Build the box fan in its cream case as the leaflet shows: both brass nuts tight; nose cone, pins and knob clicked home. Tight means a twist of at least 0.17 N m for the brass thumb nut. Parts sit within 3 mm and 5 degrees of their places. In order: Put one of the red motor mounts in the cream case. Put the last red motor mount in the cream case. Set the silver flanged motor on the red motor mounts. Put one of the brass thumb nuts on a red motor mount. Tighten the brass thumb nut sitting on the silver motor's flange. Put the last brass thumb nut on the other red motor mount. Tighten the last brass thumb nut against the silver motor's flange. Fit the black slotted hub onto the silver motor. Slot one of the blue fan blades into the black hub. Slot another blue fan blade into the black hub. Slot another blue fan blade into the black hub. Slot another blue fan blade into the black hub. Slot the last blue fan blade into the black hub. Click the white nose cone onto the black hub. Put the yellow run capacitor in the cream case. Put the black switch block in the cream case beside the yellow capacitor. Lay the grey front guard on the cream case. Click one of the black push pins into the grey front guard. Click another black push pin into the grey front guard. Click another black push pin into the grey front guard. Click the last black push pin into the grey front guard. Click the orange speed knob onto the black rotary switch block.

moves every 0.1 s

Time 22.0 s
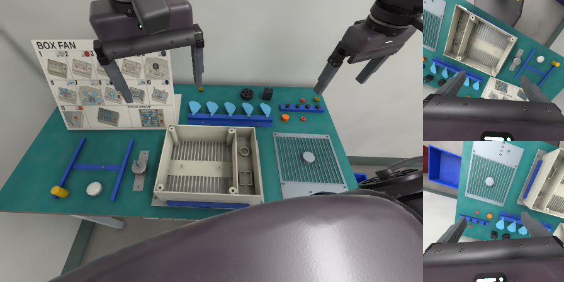C558 R574572333500600500405500469110e601493262 L479555310500600500405500468110e435477239

R499499499 L499499498
R499497498 L499497499
R500490498e500491501 L499491499e501492502
R500482499e500483502 L500483498e501483502
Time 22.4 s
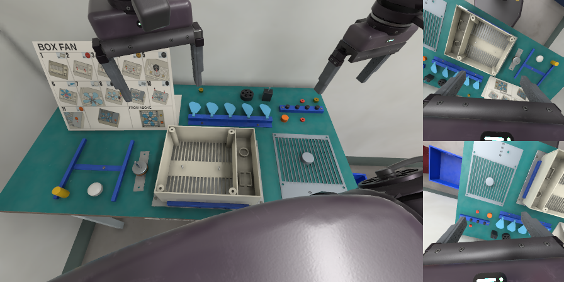C558 R574571333500600500405500468110e600494262 L479554310500600500405500468110e435478238

R499476499e499478502 L500476498e501479501
R499474498e498478501 L499474498e503479500
R499476498e498478501 L499476498e502480500
R499479499e499479502 L499479499e502480501
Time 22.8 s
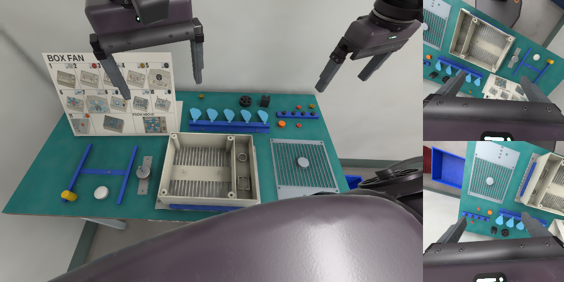C558 R574570333500600500405500468110e600494262 L479553310500600500405500469110e435478238

R499481499e500480502 L499481499e501480502
R500479499e500480502 L499481499e501480502
R500481498e501481502 L499482498e500481503
R499487498e502484503 L499488498e499483505
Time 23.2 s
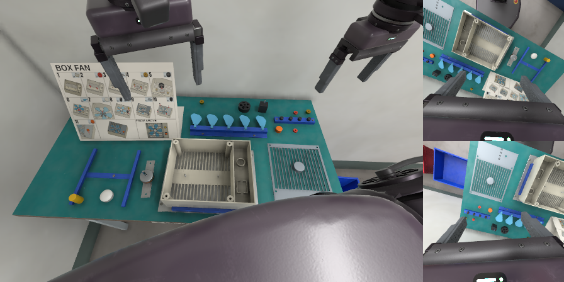C558 R574571333500600500405500469110e600494262 L479554310500600500405500468110e435478238

hold
hold
L500499499
hold
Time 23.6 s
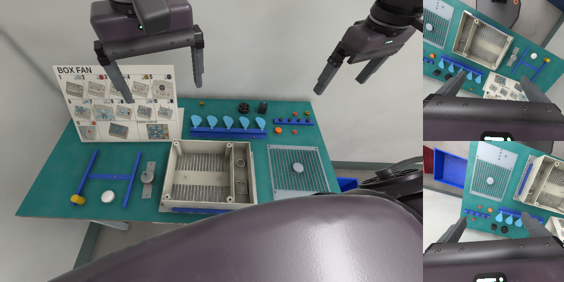C558 R574572333500600500405500469110e601493262 L479555310500600499405500468110e435477239

hold
L490503495500490500500
L479509493501480499500
L469514491501471499500
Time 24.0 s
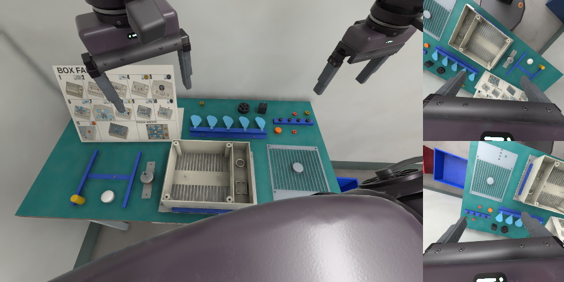C558 R574572333500600500405500469110e600493262 L473558309501600500414501449110e430477238

L463517490500463500500e461514510
L460518489500460500500e454521516
L459519489500459500500e455522511
L460518489500459500500e463519501
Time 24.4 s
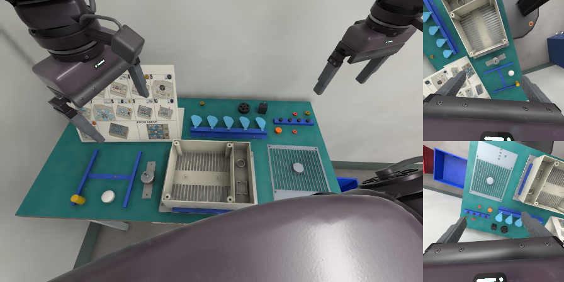C558 R574572333500600500405500468110e601493262 L456566305501600501460501409110e411485242

L461518488499459500500
L461518487500459500500
L460519488500459501500
L459519489500459501500
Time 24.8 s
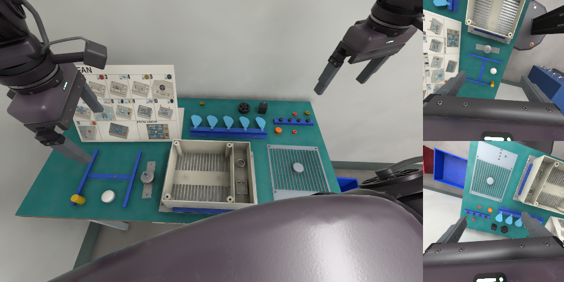C558 R575572333500600500405500468110e601493262 L438575300500600500522500402110e397493238

L459519489500459500500
L460518489500459500500e478518485
L460518489500459500500e481517485
L461518489500459500500e482519485
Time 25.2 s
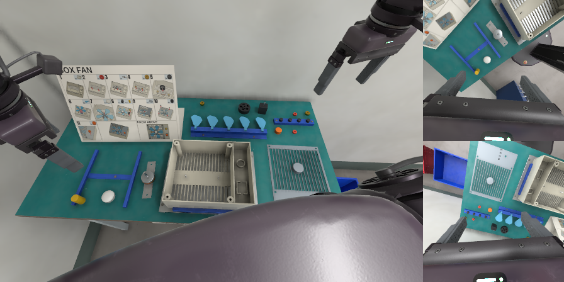C558 R575572333500600500405500469110e601493262 L420583296501600501576500435110e386502231

L462518488500461500500e483520485
L466516490500466500500
L472513492500471501500
R500500499 L480509494500479501500
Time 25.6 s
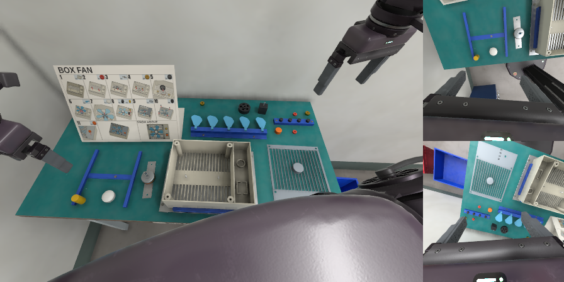C558 R575572333500600500405500469110e602493262 L407590293500600501598500480110e380511224

L487505496500487500500
L494502497500493500500
hold
hold
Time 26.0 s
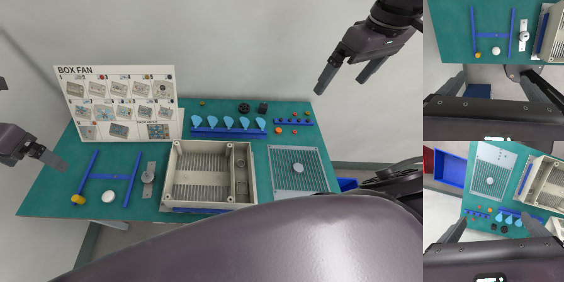C558 R575572333500600500405500468110e601493262 L404591292501600501599499489110e378514223

hold
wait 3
L500499498
hold
hold
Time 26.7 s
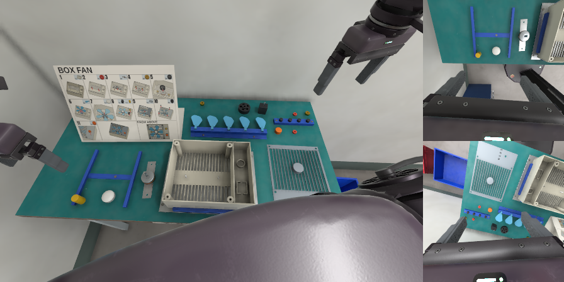C558 R575572333500600500405500468110e601493262 L404591292500600501599500488110e378513222

hold
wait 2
R501501498501501502500
R501502498501501504500
R502502497500501505500
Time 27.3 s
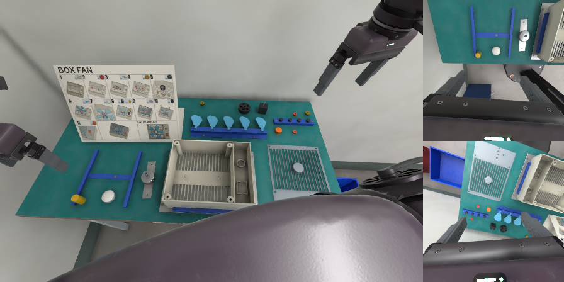C558 R575573333496600501405496469110e603495261 L404591292500600501599500488110e378513222

R502503497500502506500
R500505497501503507500
R498507497501502508500e516519497
R497508497501502509500e518522498
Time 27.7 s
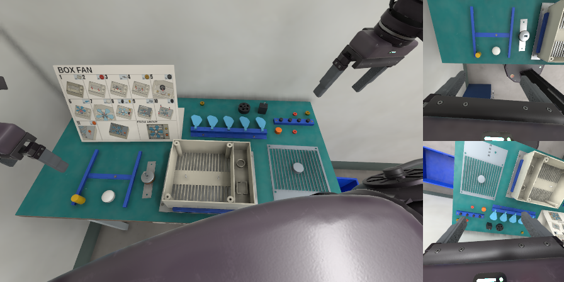C558 R574575332484599502405485473110e609501259 L404591292501600501599500488110e378513222

R495508498501502511500e518524498
R491509498500501512500e517525499
R487511498500500513500e517529501
R482511498500499513500e517532504
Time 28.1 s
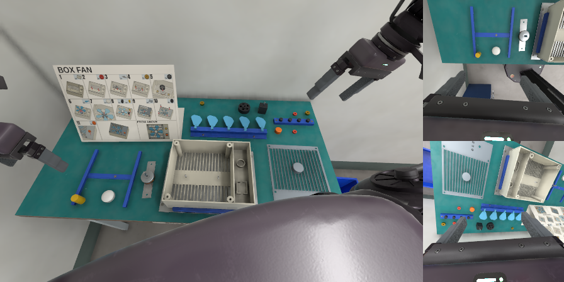C558 R570580332466594502409468474110e617512258 L404591292500600501599500488110e378513222

R477510498500497513500e516534507
R473510499500496514500e513536511
R468509499500495514500e511537514
R463506499500493513500e508535519
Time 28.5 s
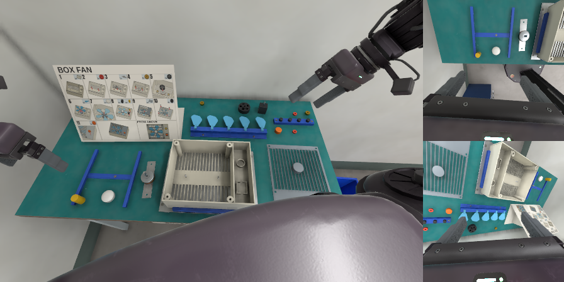C558 R559584332449586500418451469110e623528261 L404591292500600501599500488110e378513222

R459503498500491513500e504535524
R455502496500489512500e501533528
R452499495501488511500e497529531
R451496492502487509500e493526535
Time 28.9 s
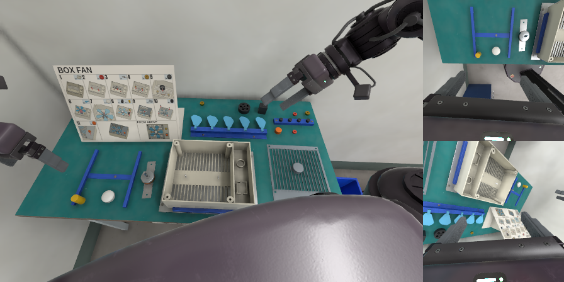C558 R539585331435575490435438457110e623542273 L404591292500600501599500488110e378513222

R450493489502485507500
R451491486503484505500
R453492484503484503500e482506539
R456491482504483502500e478499538
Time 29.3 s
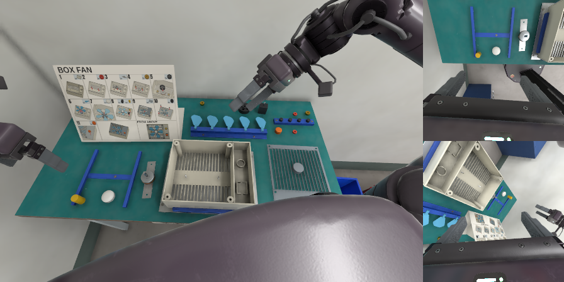C558 R515582325434571475454436438110e617548289 L404591292500600501599500488110e378513222

R461492480505483499500e476492537
R466494478506484497500e475488534
R470495479507485495500e473481531
R475498480507486494500e472475526
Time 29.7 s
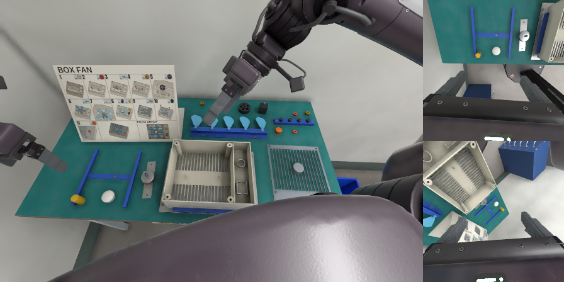C558 R500580316446577467468445423110e606542304 L404591292500600501599500488110e378513222

R480500482508487493500e472474522
R486501484509488491500e472470518
R491503487510489490500e473467513
R495504490510491490500e475466507
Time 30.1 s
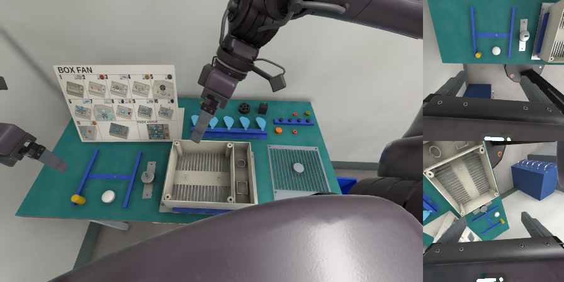C558 R494581310463588470476460411110e595529312 L404591292500600501599500488110e378513222

R499505493510493490500e476468503
R502504497510494489500e477467500
R504504500510495490500e477468497
R506503502509496490500e480471495
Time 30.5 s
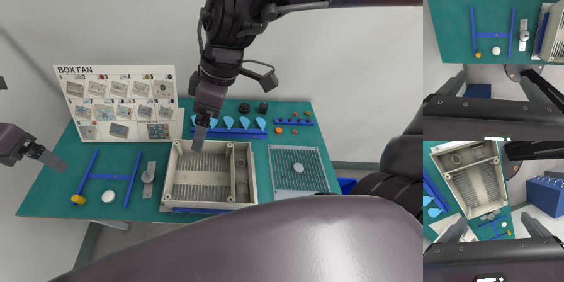C558 R495583309479596480479476405110e585515312 L404591292500600501599500488110e378513222

R508502504509497491500e481474493
R508501505508498492500e484476491
R509501505507499493500e485479491
R508500506507499493500e487482492
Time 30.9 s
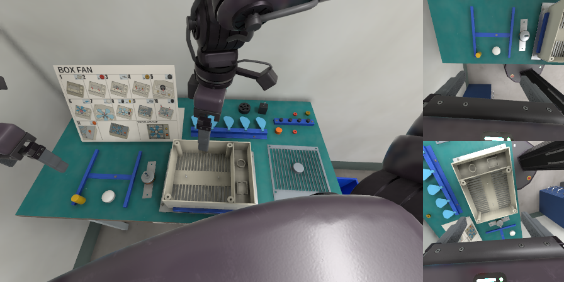C558 R499584312493600493480492402110e579504308 L404591292500600501599500488110e378513222

R508499505506500494500e489485492
R507499504505500496500e492489493
R505499503503500497500e494492496
R504499502502500498500e495495498
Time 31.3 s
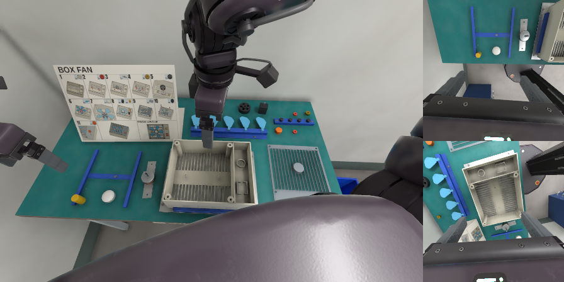C558 R501584314500600499480499402110e575499305 L404591292501600501599500488110e378513222

Re497498499
hold
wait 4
R502499498
hold
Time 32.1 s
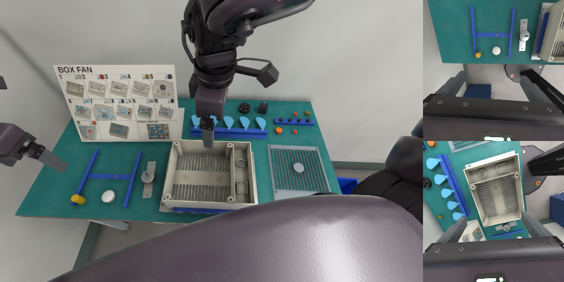C558 R501584314500600500480500402110e575498304 L404591292501600501599500488110e378513222

hold
hold
B499500504
B496500514
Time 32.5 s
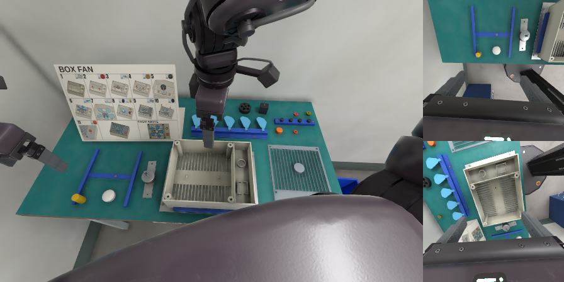C558 R501584314500600500480500402110e575498304 L404591291500600501599500488110e378513223

B494499523
B494499520
hold
hold
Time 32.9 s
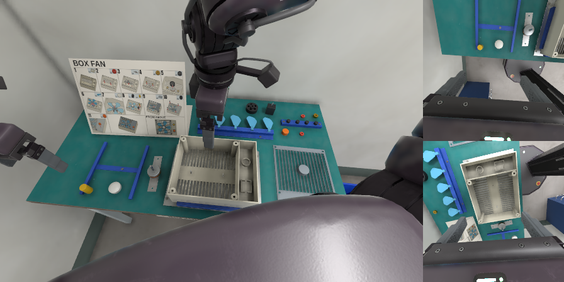C558 R501583314500600500480500402110e575498306 L404591292501600501599500488110e378514223

hold
hold
hold
hold
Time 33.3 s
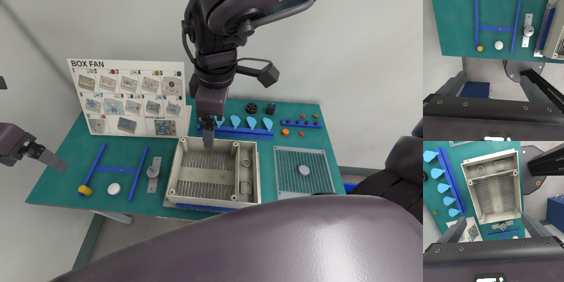C558 R501584314500600500480500402110e575498304 L404591291501600500599500488110e378513222

R510504504
R520511513
R530518521500499500500
R538522527
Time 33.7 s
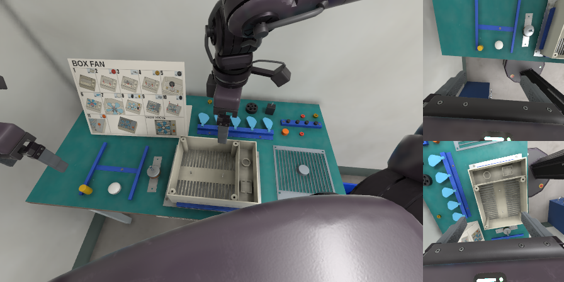C558 R511590322500600500481500402110e581502305 L404591292501600501599499488110e379513222

R540523528500499500500e525516498
R540523527501498500497e524515496
R540522525e523517496
R541522524501499500491e522519496
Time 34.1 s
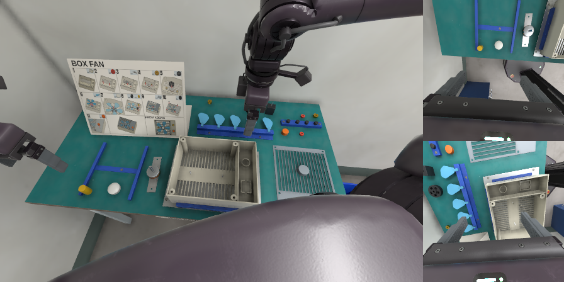C558 R528600333500600500483500401101e592510303 L404591292501600501599500488110e378513222

R543522524e521519495
R544521523500499500491
R544521521500498500500
R545521520501498499488e520527494
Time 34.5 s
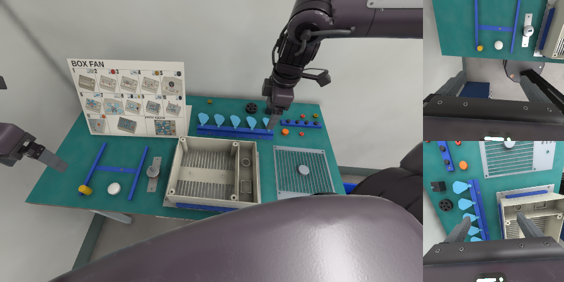C558 R545609342499600499485499401092e603519300 L404591292501600501599500488110e378513222

R545520518e521531493
R546519517501499500487e519529491
R547519515e516528490
R547519514500499499486e513526491
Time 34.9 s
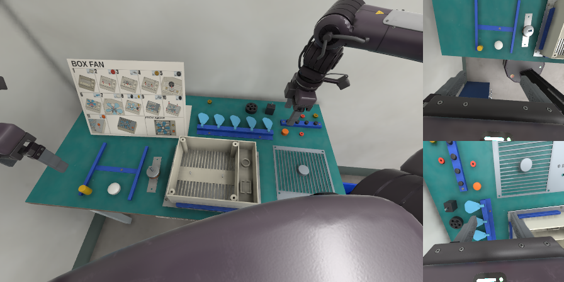C558 R568619351499600500487499401060e612533295 L404591292500600501599500488110e378513222

R547518514501498499500e510524492
R546519513501499500488e508518492
R543523512501499500500e505514495
R539527511501499499493e500511502
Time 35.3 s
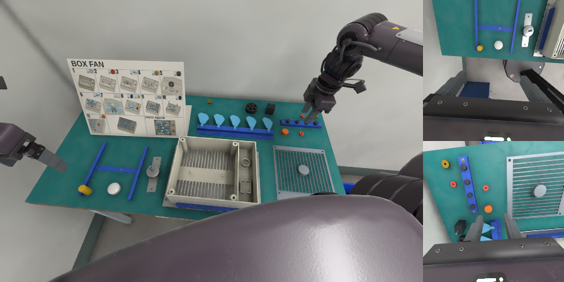C558 R588629357499600500489500401035e616542291 L404591292500600501599500488110e378513222

R531532509e498508505
R523537507e496509509
R514539504501499500500e493510511 L499500499
R507539502e494511512
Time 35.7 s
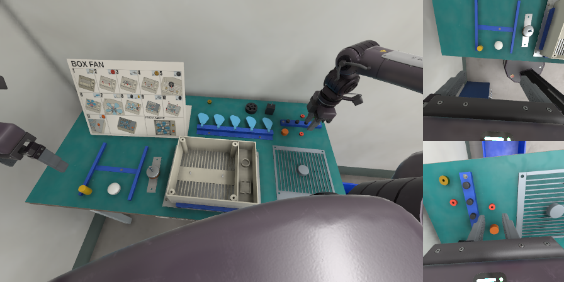C558 R598647360500600500490500400034e614546294 L404591292500600501599500488110e378513222

R502532501
R500522499
R499512499
R499506499
